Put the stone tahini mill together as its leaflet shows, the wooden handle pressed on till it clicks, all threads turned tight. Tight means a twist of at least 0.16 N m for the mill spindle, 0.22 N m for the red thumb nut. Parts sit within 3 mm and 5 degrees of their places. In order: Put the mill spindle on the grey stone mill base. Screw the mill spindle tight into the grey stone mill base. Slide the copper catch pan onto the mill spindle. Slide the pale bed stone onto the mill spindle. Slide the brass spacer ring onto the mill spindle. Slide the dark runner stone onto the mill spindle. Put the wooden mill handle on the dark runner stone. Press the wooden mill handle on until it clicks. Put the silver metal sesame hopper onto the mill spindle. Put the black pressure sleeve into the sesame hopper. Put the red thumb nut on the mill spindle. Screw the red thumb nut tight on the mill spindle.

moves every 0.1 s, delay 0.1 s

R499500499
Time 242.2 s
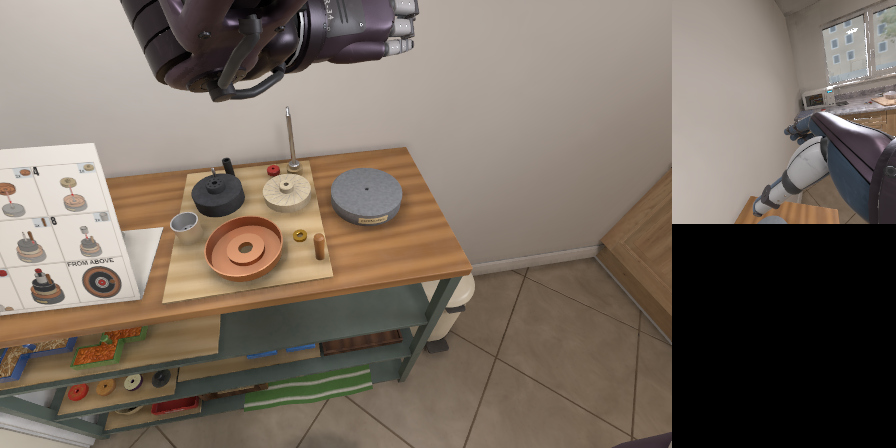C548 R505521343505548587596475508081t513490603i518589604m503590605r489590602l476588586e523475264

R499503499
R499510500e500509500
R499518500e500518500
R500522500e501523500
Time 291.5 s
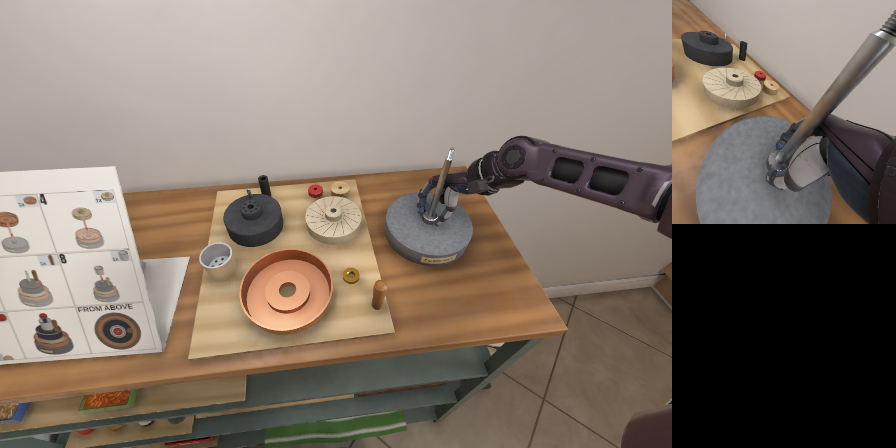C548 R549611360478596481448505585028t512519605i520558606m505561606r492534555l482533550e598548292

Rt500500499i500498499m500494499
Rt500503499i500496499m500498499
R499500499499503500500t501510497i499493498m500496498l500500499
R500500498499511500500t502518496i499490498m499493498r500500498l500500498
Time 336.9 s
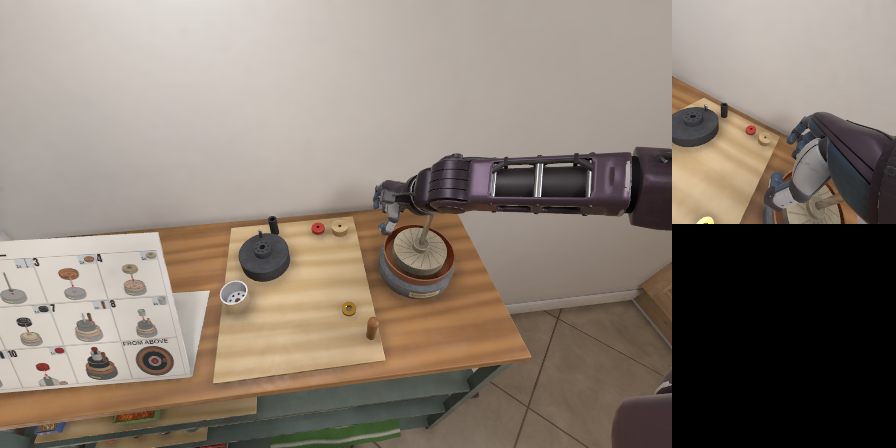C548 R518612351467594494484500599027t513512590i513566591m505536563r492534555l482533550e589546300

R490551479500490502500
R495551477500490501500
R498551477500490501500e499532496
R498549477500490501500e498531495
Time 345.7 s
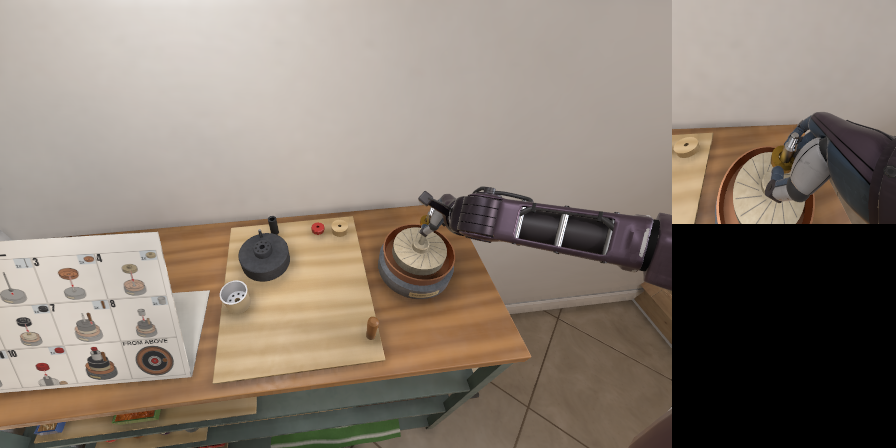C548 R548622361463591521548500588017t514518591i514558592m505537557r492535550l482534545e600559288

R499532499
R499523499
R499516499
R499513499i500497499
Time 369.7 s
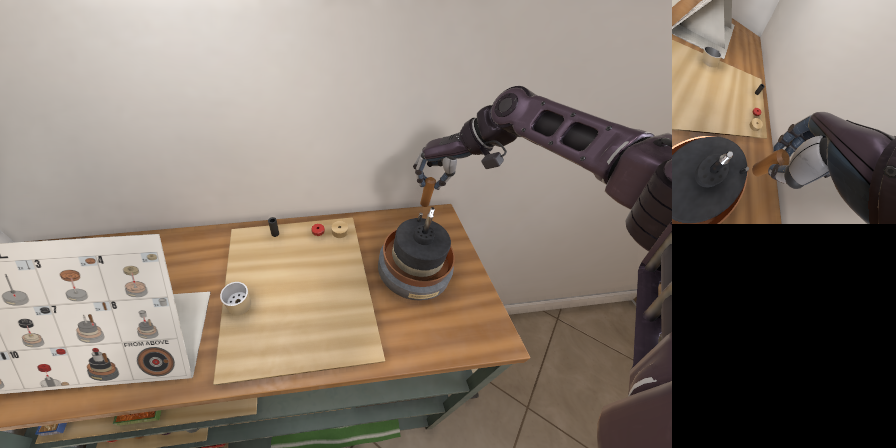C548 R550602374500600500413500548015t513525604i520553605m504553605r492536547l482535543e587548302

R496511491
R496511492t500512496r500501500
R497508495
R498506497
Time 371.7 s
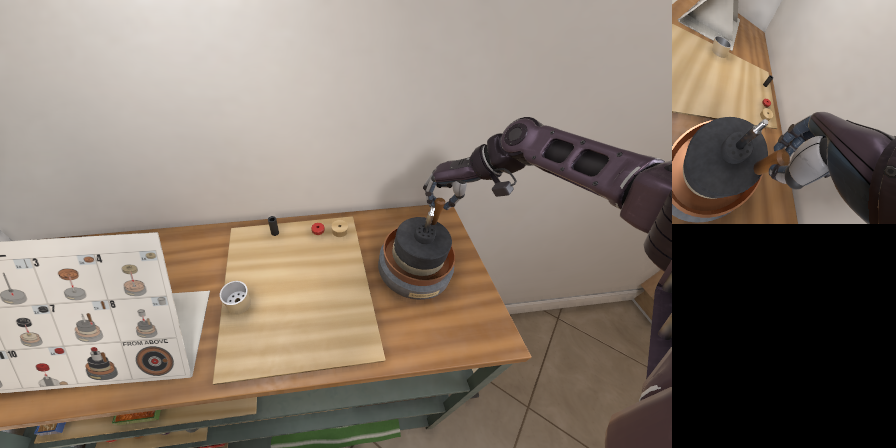C548 R557612368500600501413500549015t512525604i520553605m504553605r492536547l482535543e592552297

R509499485
R507499484
R505499483
R503499484t500509498i499495499m500495498
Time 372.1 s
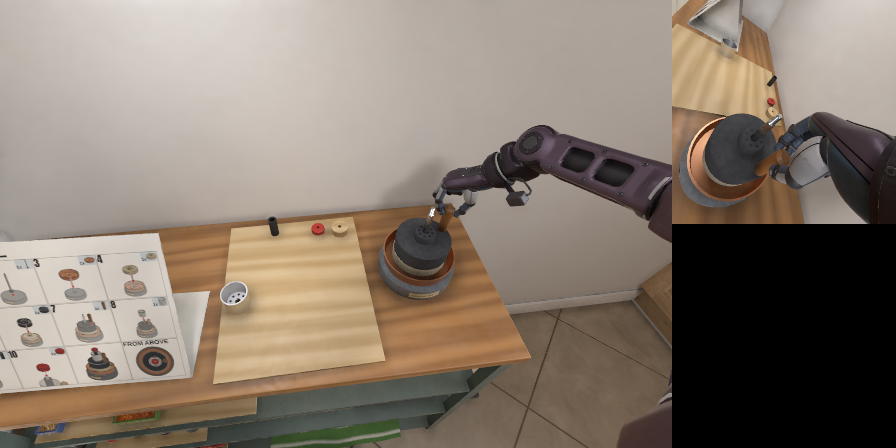C548 R560613363500600501413500549015t512525604i520553605m504553605r492536547l482535543e597551292

R501499489t500503499i500498499m500498499
Rt500499500i500501500m500501500
Rt500497500i500503500m500503500
Rt500496500i500505500m500504500
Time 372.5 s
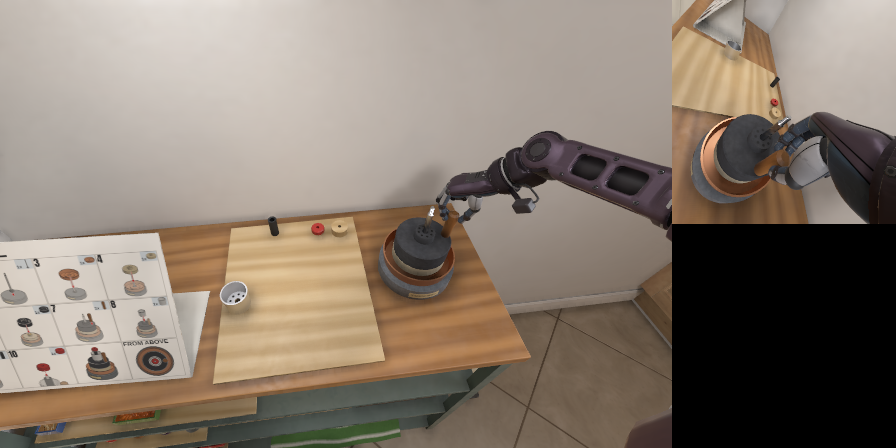C548 R561613360500600500413500549019t512523604i520554605m504555605r492536547l482535543e599550290

hold
Ri500503500r500499501l500499501
Rm501502500l501498502
Rr500498505l500498505
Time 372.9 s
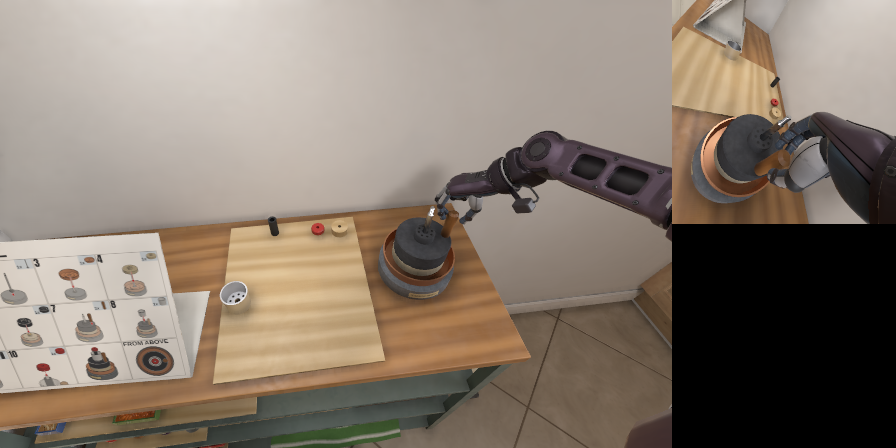C548 R561613360500600500413500549025t512520604i520558605m504558605r492535548l482534544e599550290

R499499501r500499503l500500503
R499499502r500499506l500500503
R498496501
R498491500r500500504
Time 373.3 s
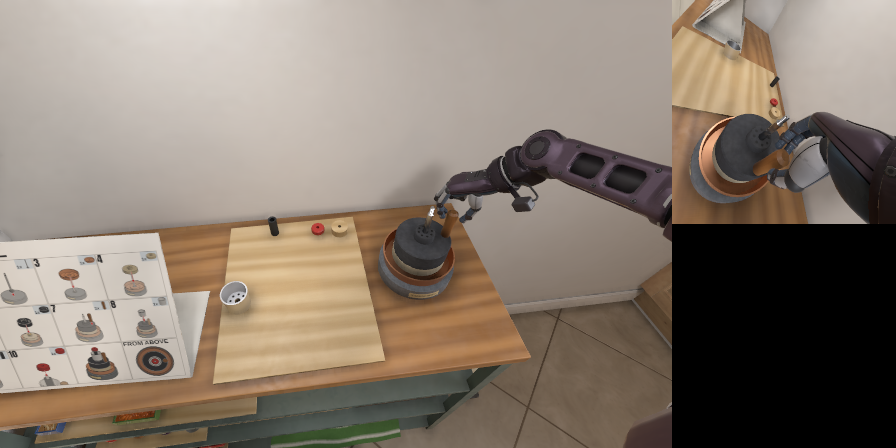C548 R561612361500600500413500549026t512520604i520558605m505559605r492534554l482533548e599550290

R499486499r500500502l500500501
R499484499l500500501
R499489498l500500501
Rl500500501
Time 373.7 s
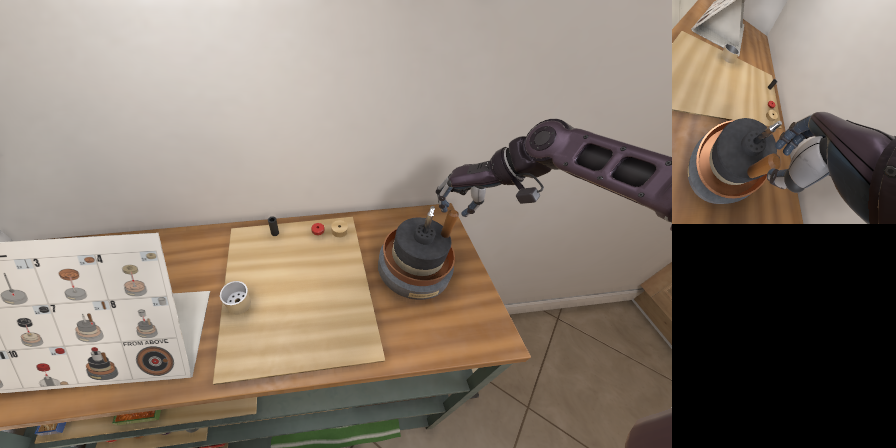C548 R561607361500600501413500549026t512520604i520558605m505559605r492534555l482533549e599548290

hold
Rt501504500i500495500m500496500l501500501
hold
R499499499t501504500i500495500m500496500
Rt500504500i499495500m500496500
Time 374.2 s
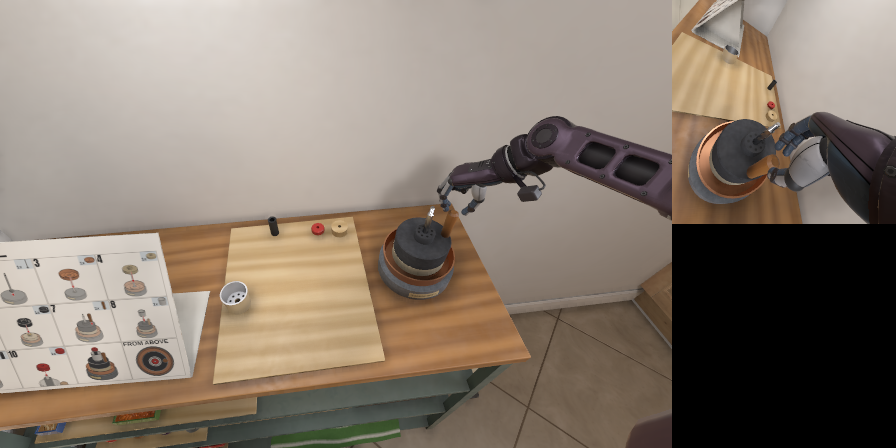C548 R561607361500600500413500549019t513523604i520554605m505556605r492534556l482533550e599548290

Ri500495500m500496500
Rt500503500i500495500m500496500
Rt500503500i500495500m500496500
Rt500504500i500495500m500496500
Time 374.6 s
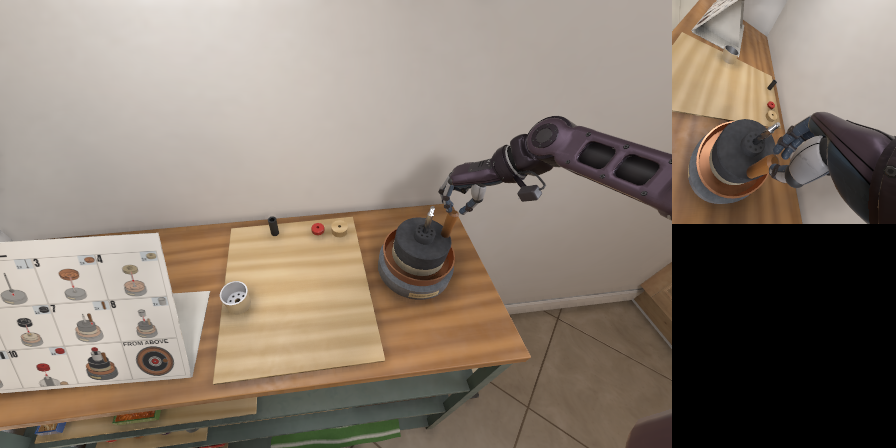C548 R561607361500600500413500549011t513527604i520549605m505551605r492534556l483533550e599548290

Rt500504500i500494500m500496500
Rt500504500m500496500
Rt500504500m500496500
Rt500504500m500495500
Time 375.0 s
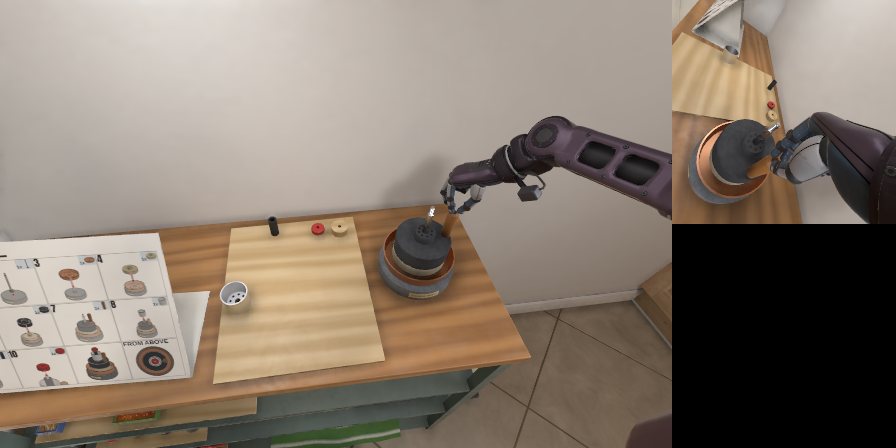C548 R561607361500600500413500549001t513531604i520543606m505547605r492534556l483533550e599548290

Rt500504500m500496500
Rt500504500m500497500
Rt500504499i499497499m500499499
Rt501509497i498495498m500496498r500500498l500500498
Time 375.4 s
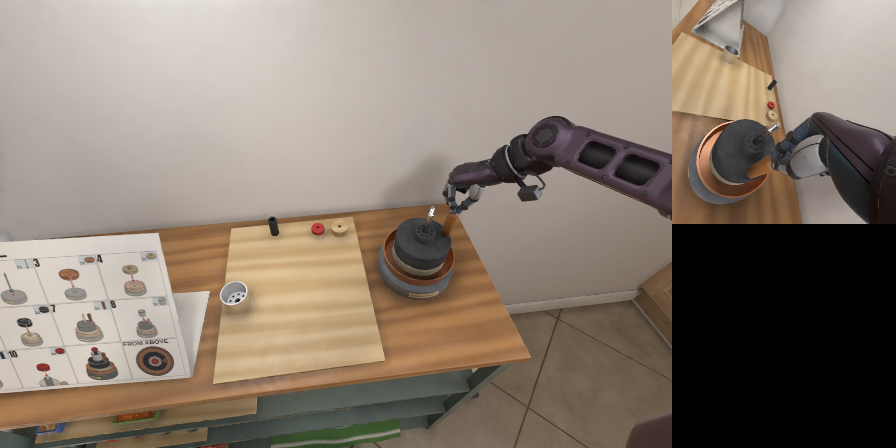C548 R561607361500600500413500549000t513535604i520542605m505543605r492534555l483533550e599548290

hold
Rt500504498i499497499m500498499r500500497l500500498
Rt500503499l500500498
Rr500500498
Rr500501498
Rl500501499
R499500500
R499502500
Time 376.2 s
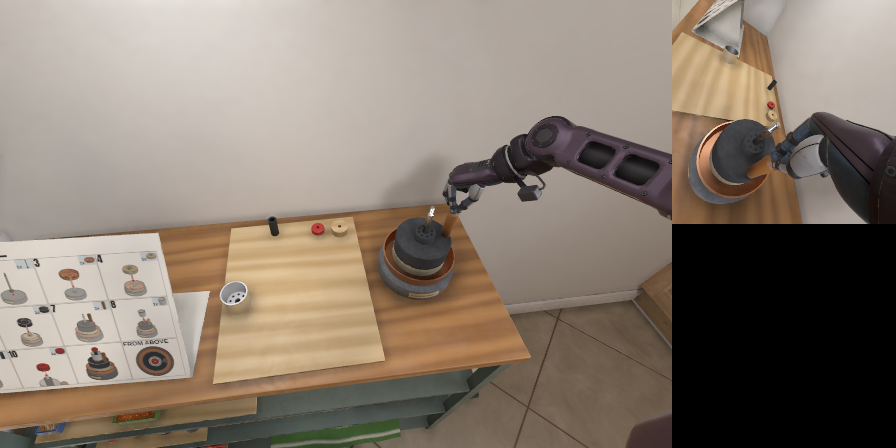C548 R561607361500600500413500549000t513535604i520542605m506542605r492535551l482534546e599549290

R498505500
R498506499
R499507499t501507497i499494498m499497499
R499509499499499500500l500499501
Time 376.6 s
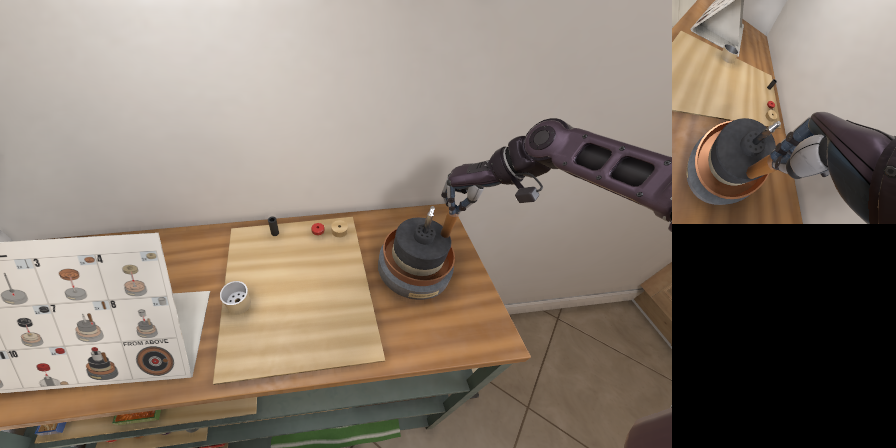C548 R561608362500600501413500549000t512535604i520541605m505542604r492535551l482534546e599549291

R499512499499499500500r500500501
R500514499
R500514500
hold
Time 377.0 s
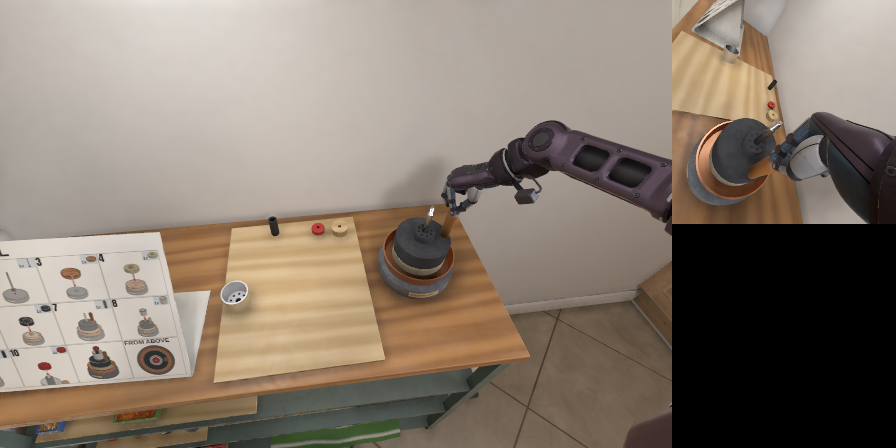C548 R561609362500600501412499548000t512534604i520539604m505540604r492535552l482533547e599550292

hold
R499509500
R499505500
R499501500
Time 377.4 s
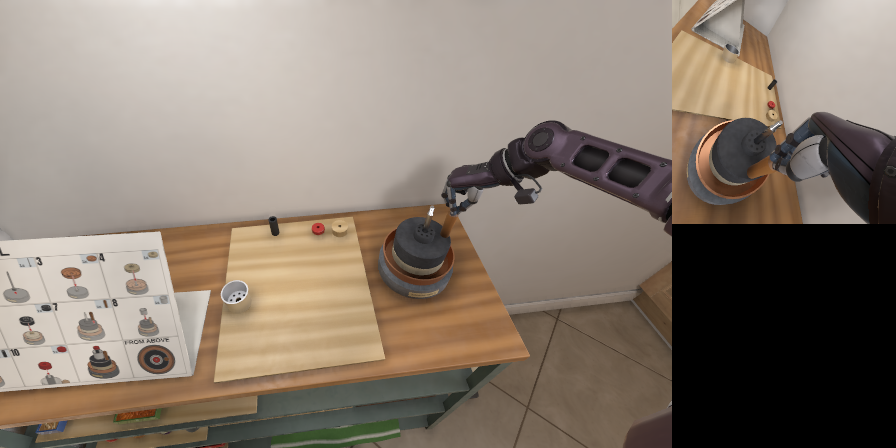C548 R561609362500600501412500548000t512534604i520539604m505540604r492535552l482533547e599550292

R499498499t502508498i499498499m500499500r500500499
R499497499t501502500i500503501m501504501r499500500
R499497499t501492501i501513502m501513502r500500502l500500501
Rt501485500i500519501m501518501r500499504l500500502
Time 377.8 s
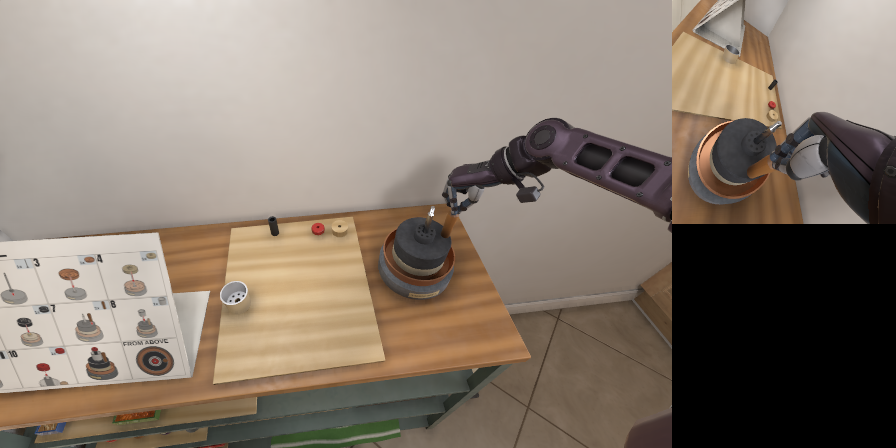C548 R561608361500600500412500548000t512534604i520540605m505543605r492535552l482533547e599549290

Rt500485500i500518500m500515500r500499503
Rt500490500i500513499r500500502
Ri500507499r500500501l500500501
hold
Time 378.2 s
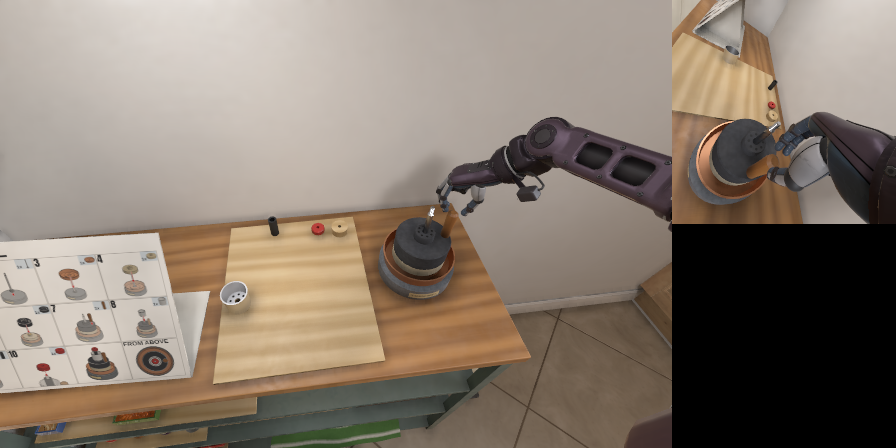C548 R561608361500600500412500548027t512520604i520559606m505559605r492534555l482533549e599549290

hold
Rl501500501
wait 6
R499500499
R499503499
R499508499
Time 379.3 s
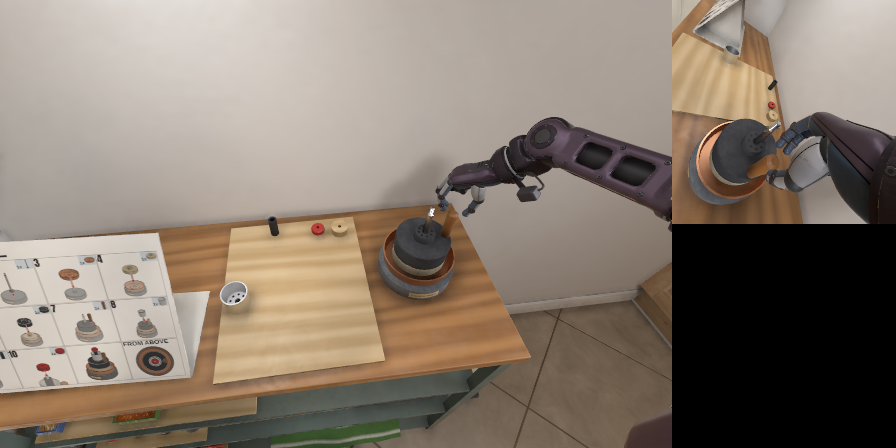C548 R561608361500600500412500548029t513519605i520560605m505560605r492534556l482533550e599550290

R499512499
R499513499
R499509499e498500503
Re499497501
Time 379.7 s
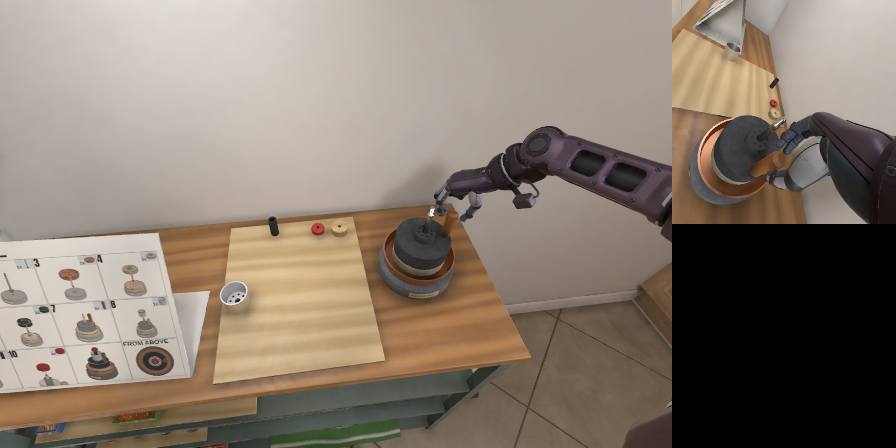C548 R561613361500600500412500548029t513519605i520560605m505560605r492534556l482533550e598551291

hold
Rt500506500i500495500m500496500
hold
Ri500495500m500496500
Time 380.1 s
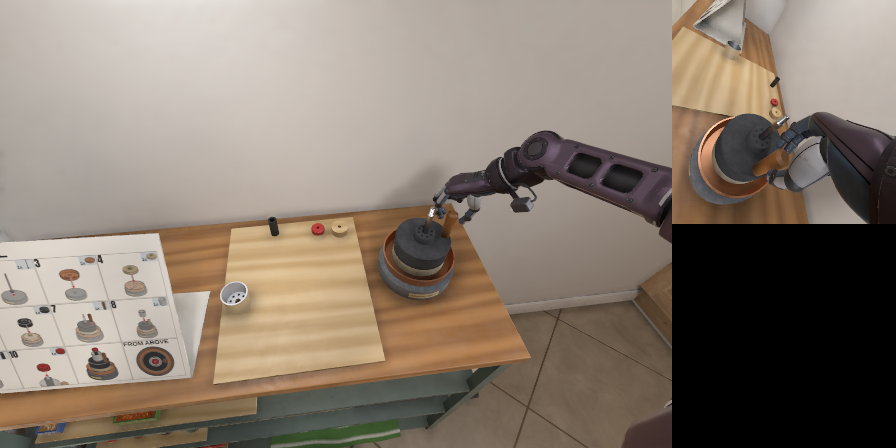C548 R561613361500600500412500548025t513521605i520558605m505558605r492534556l482533550e598551291

Rt500505500i500495500m500496500
Rt500499500i500495500m500496500
Ri500499500m500496501
Rt500503499i499498499m500499500
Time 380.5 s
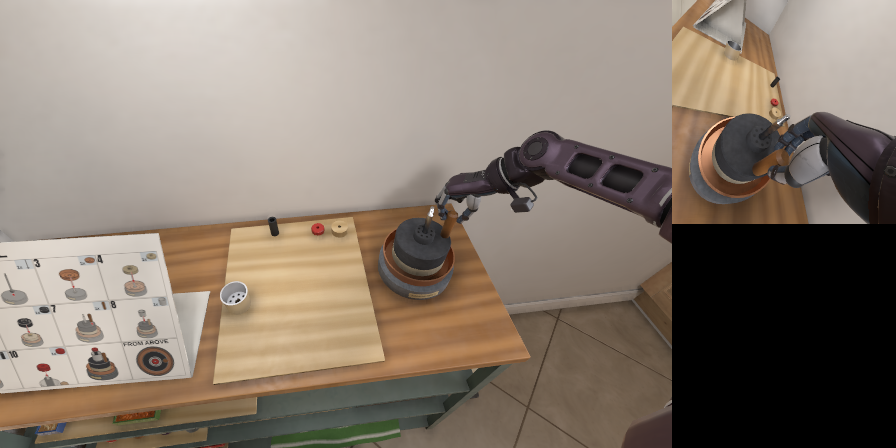C548 R561613361500600500412500548019t513522605i520554606m505553606r492534556l482533550e598551291

Rt501510498i499497499m500499499r500500499l500500499
Rt501514497i499494499m500497498r500500497l500500498
Rt501511497i499495499m500497498
Rl500500498
Ri499494498r500500498l500500498
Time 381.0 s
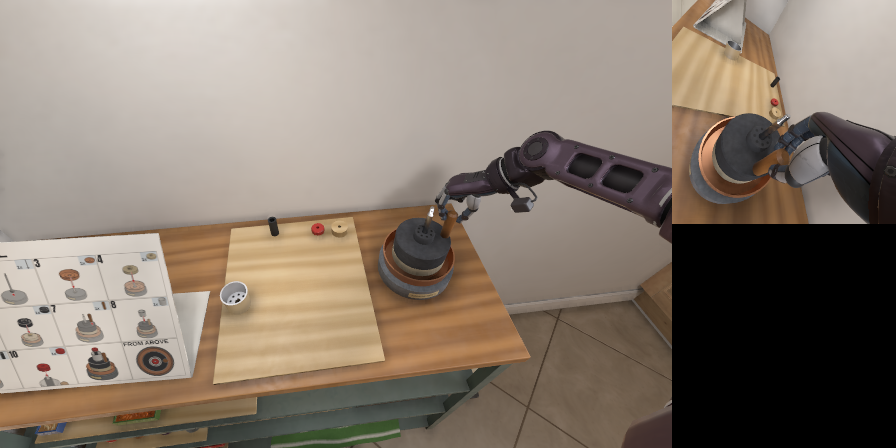C548 R561613361500600500412500548016t513525604i520554606m505554605r492534553l482533547e598551291

Rt501509498r500500498
hold
Rr500500498l501501498
Rt501510498r500500498
Rt501511497m500496499r500500498
R499497499r500500498l500500498
R499496499r500501498
R499494499i499494498
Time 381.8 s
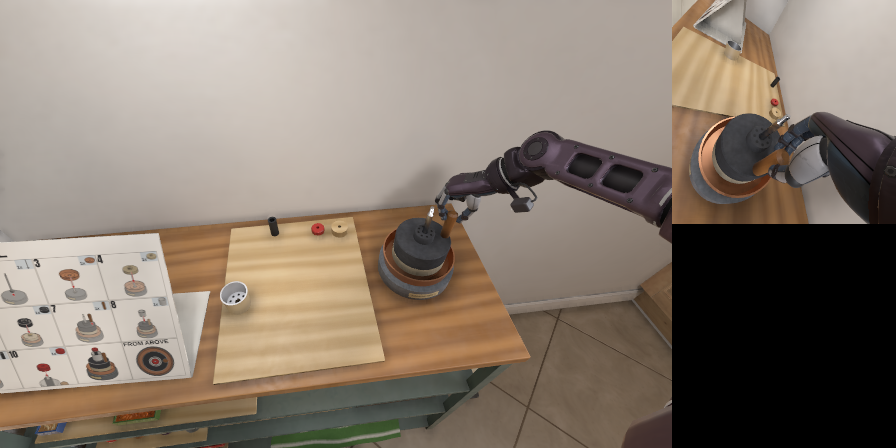C548 R561613361500600500412500548016t513525605i520554606m506554605r492534549l482534544e598551291

R499494499t501512497i499493498m499495498l500501499
Rt501512496m499494497r499501499
R499496499
Ri498492498
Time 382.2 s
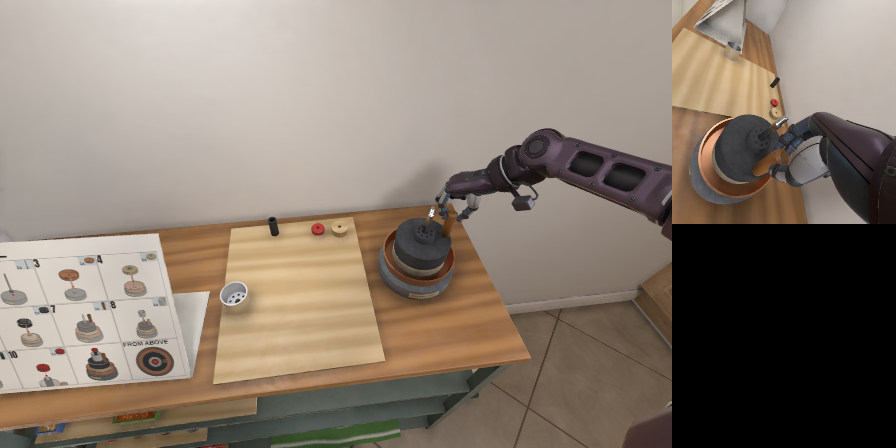C548 R561612361500600500412500548016t512526605i521554606m505554605r492535547l482535543e598550291

hold
Rt501509498i499494499m500496499r500501500
Rt501503499i500498499m500499499
Rt500499500i500501500m500501500r500499500
Rt500497500i500504500m500503500r500499500
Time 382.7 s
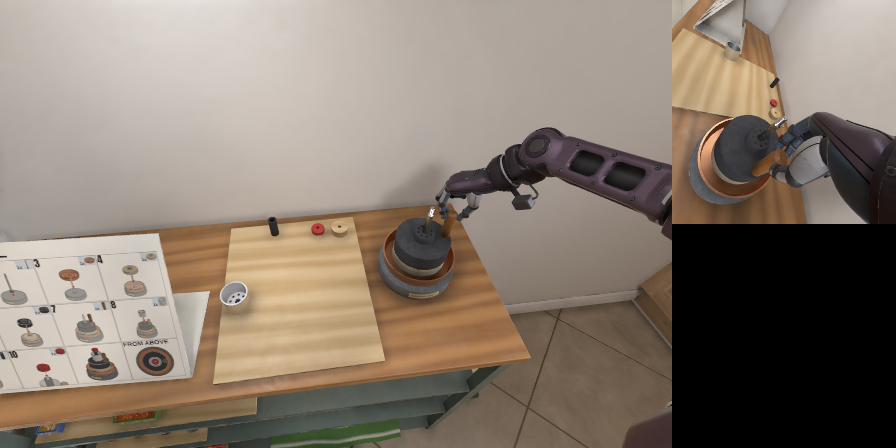C548 R561612361500600500412500548016t512525605i521554606m505553605r491536547l482535543e598550291

Rt500496500i500506500m500506500
Rt501491500i500509500m500508501r500500503l500500502
Rt501493500i499506500r500499503l500499503
Rr500499506l501498505
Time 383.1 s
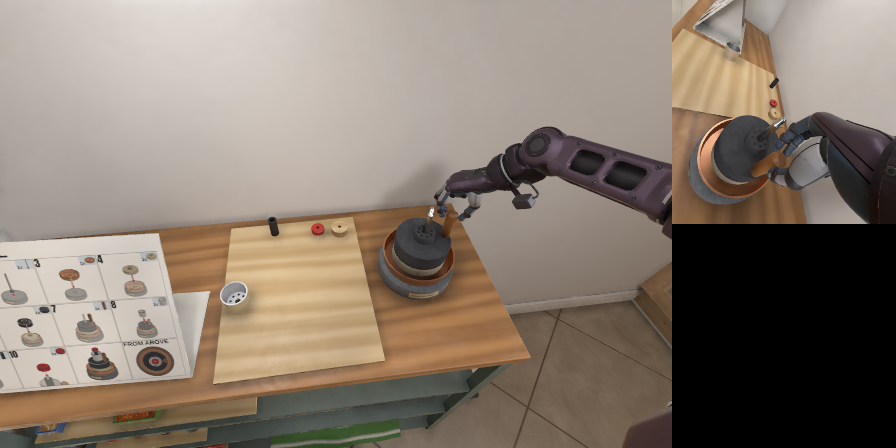C548 R561612361500600500412500548030t512519605i521561606m505560605r492535549l482535544e598550291

Rm501501500l500499503
Rl500500503
Rr500500502l500500501
R499499499l500500501
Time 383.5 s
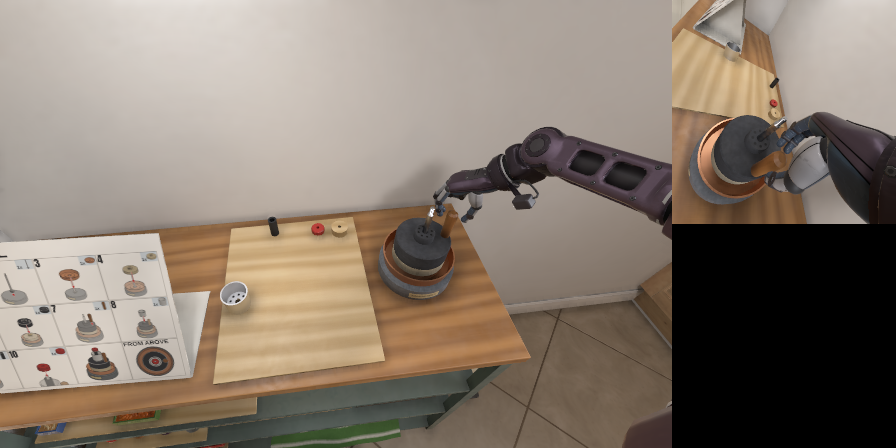C548 R561612361500600500412500548034t513516605i520563606m505562606r492534554l482533548e598550291

R499496499r500500502l500500501
R498488499l500500501
R496479498499500501500t500495500i500505500m500506500
R486473497497500505500t500483500i500517500m500518500
R473473495494501508500
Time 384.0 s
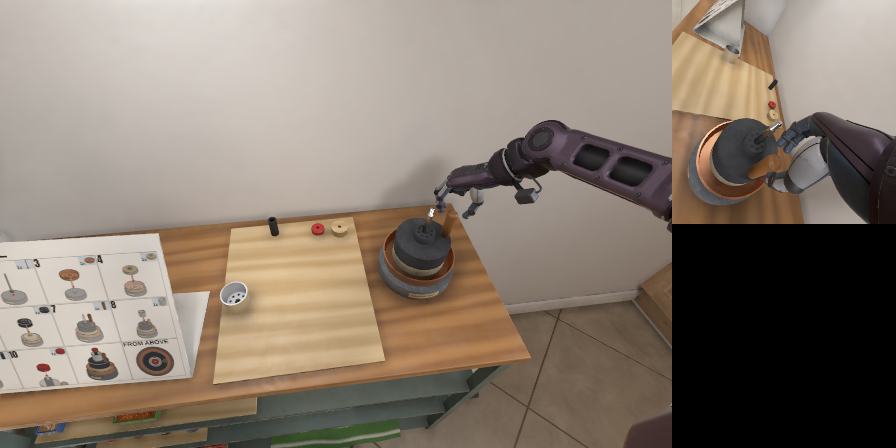C548 R560606361499600499412499548039t513514605i520565606m506565606r492534556l482533549e599548291

R459487493494501507500i500511499
R449504491495501505500
R445515490496501504500e487502514
R445517490496501503500
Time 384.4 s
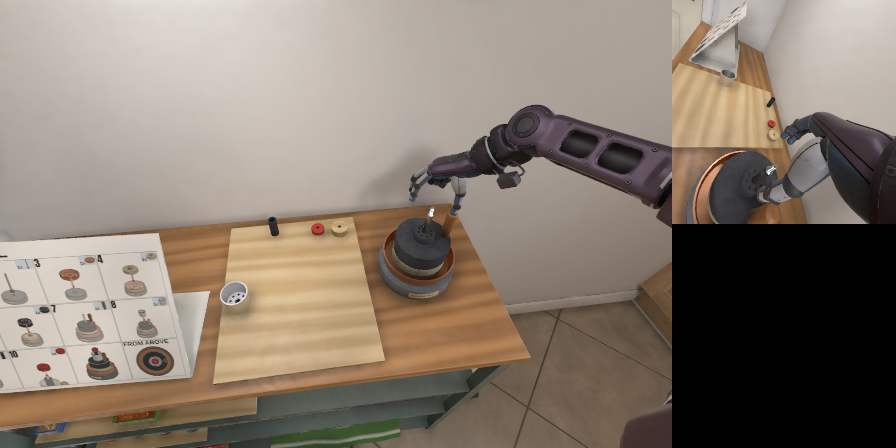C548 R542603358490599491413495550068t513499605i520579605m506580606r492534556l482533549e595548295

R446517490496501503500
R446517490496501503500
R446517490497501503500e476504519
R445517489497501503500e473504519
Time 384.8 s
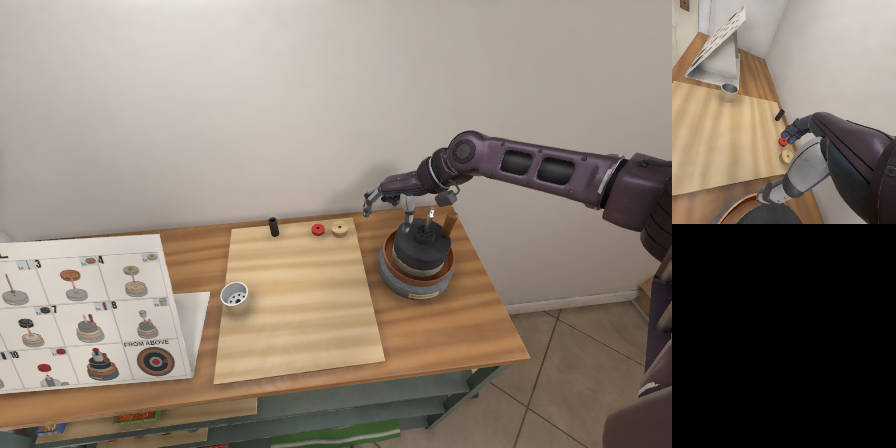C548 R520611354485598486414495551069t513499605i520580605m506580606r492534556l482533549e586550303

R446516490497501503500e472505518
R446516490497501503500e467507519
R446517490497501503500e464508518
R446516490497501503500e462508516
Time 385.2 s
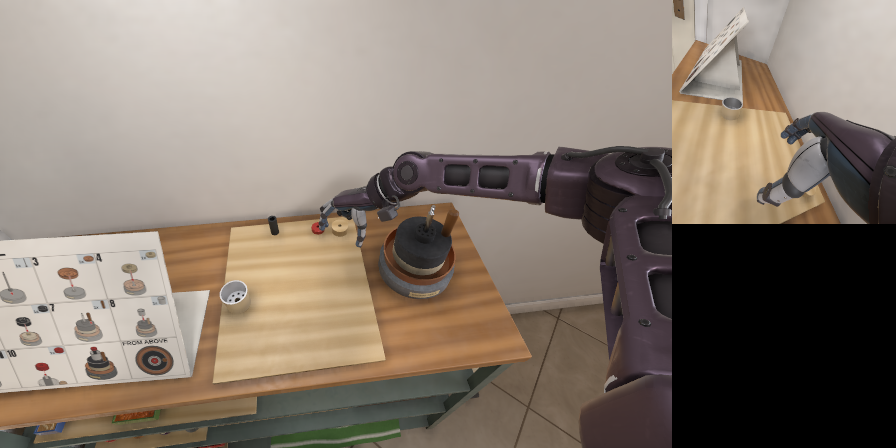C548 R498617350481596481415494552069t513499605i520580605m506580606r492534556l482533549e572551310

R447518489497501503500e461511514
R446518490497501503500e458513512
R446519490496501503500e456515509
R446519490495501502500
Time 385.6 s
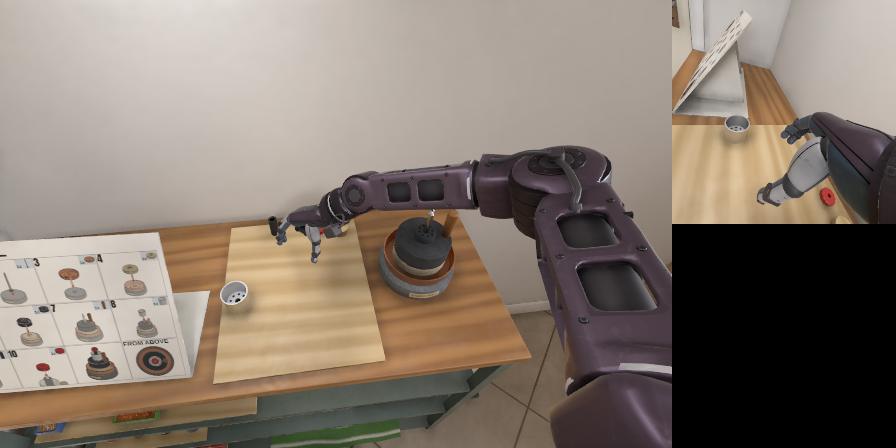C548 R476625346477594476416493554069t513499605i520580605m506580606r492534556l482533549e554557315

R449521491495500501500
R452522491495500499500
R462519493495500499500
R474513495496499499500
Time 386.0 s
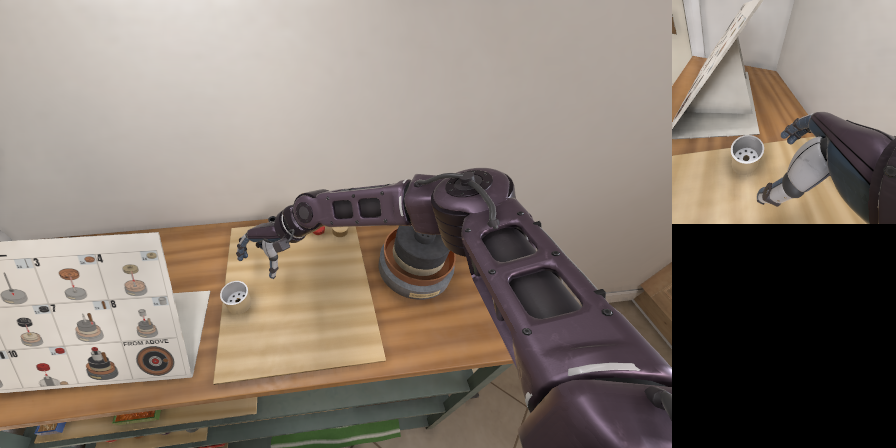C548 R456633342477592468416498554069t513499605i520580605m506580606r492534556l482533549e536566314

R486508497
R494504499
R498501500
R499500499
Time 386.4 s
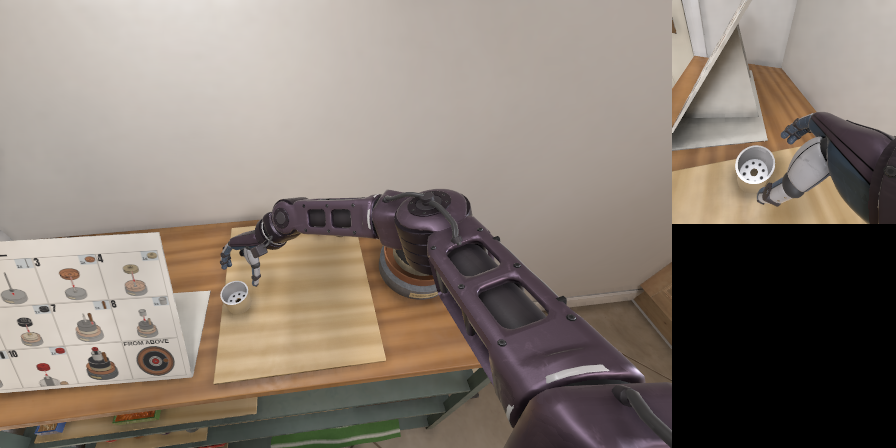C548 R450636342478591466415500553069t513499605i520580605m506580606r492534556l482533549e532570313

hold
R500500498500500499500
R500499499
hold
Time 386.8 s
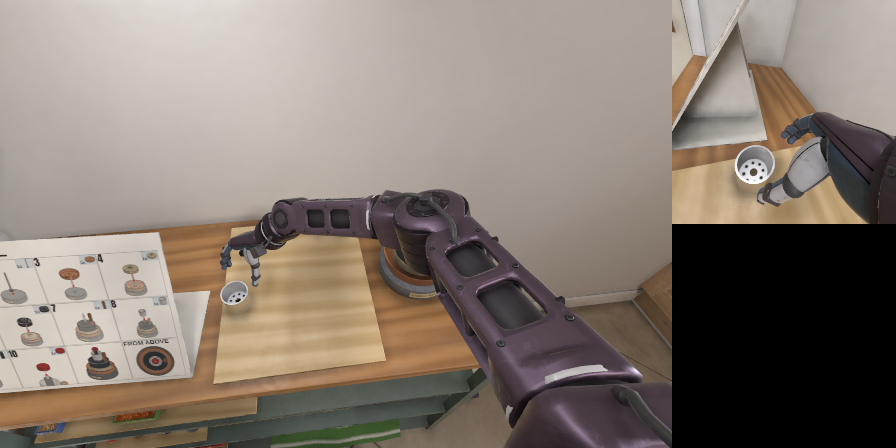C548 R450637341479591466415500553069t513499605i520580605m506580606r492534556l482533549e531570313

R496502495
R491508486
R488514482
R491517485
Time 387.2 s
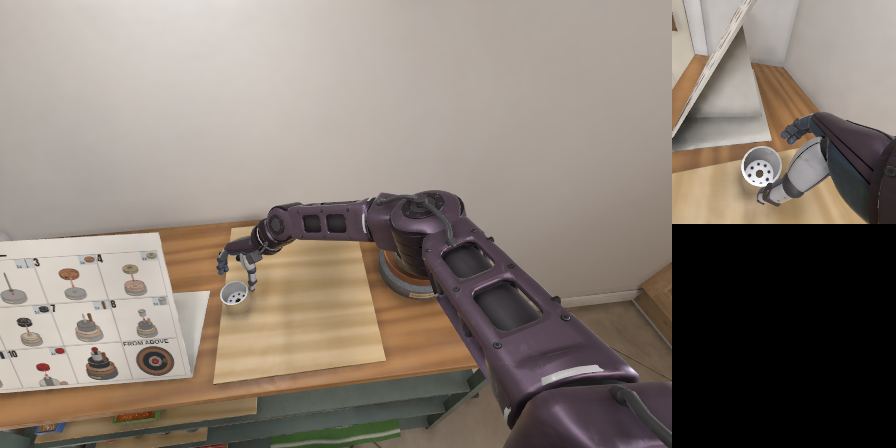C548 R448640337479591466415500553069t513499605i520580605m506580606r492534556l482533549e529571313

R494518490
R497518495
R499514499
R500507499
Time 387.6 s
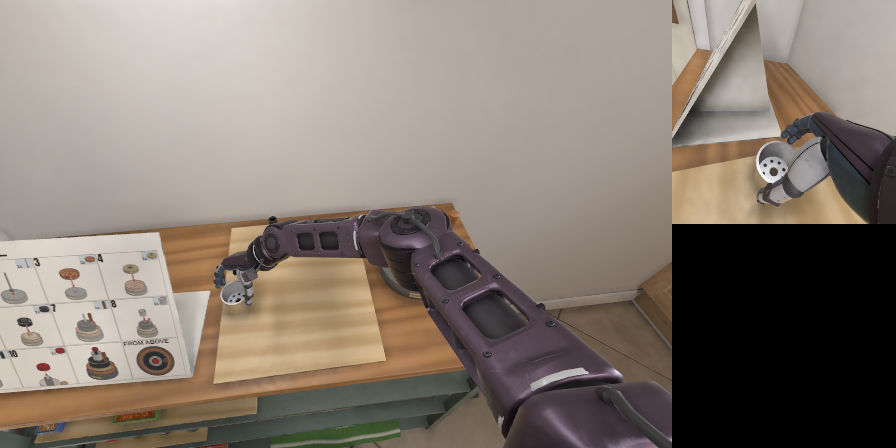C548 R446647335479591466415500553069t513499605i520580605m506580606r492534556l482533549e527576310

hold
hold
Rt500505500i500495500m500495500l500499501
hold
Rt500505500i500495500
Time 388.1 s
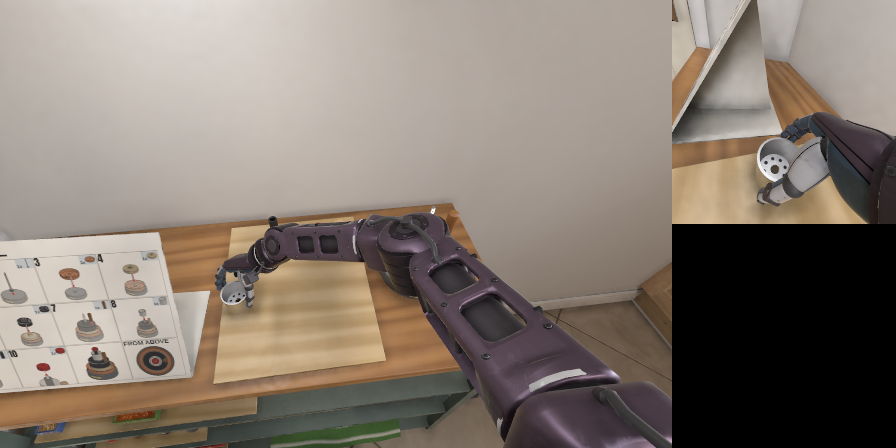C548 R446647335479591466415500553064t513501605i520577605m506578606r492534556l482533550e527577310

Rt500505500i500495500m500495500
Rt500505500i500495500m500495500
Rt500505500i500495500m500495500
Rt500499500i500499500m500495500
Rt500504500i500498500m500498499r500500499
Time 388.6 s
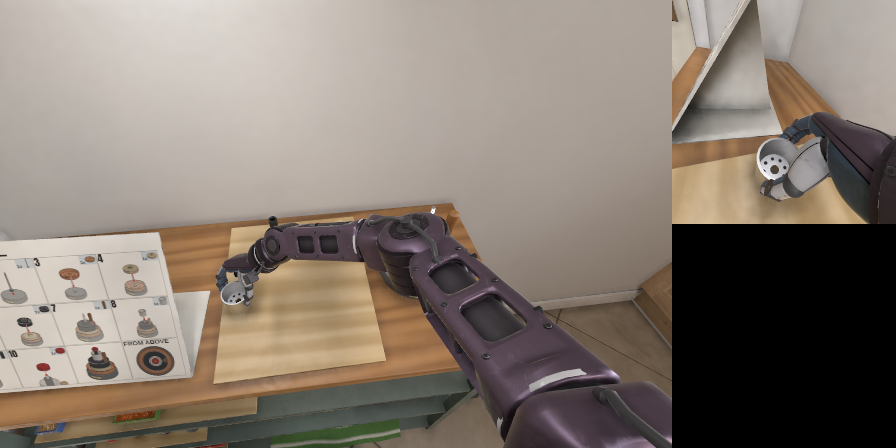C548 R446647335479591466415500553054t513505605i520572605m505571606r492534556l482532550e527577310

Rt500509500i500496500m500497499r500500498l501501498
Rt500515499i499494500m500496499r500500497
hold
Ri499493500m500494499r500500498l501500498
Rm500493499r500500498
Rt501512499r500500498l500500498
Rr500500498l500500498
R500498500e500496501
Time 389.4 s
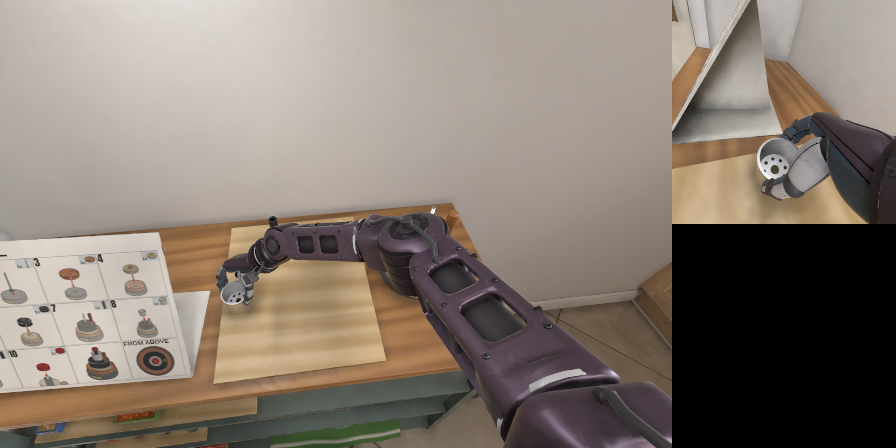C548 R446647335479591466415500553052t513507604i520571605m505571605r492533551l482533546e527577310

R505490501t501513499r500500498l500500498e506488506
R512481502
R526476505500501500500
R540475508r500501498l500501499
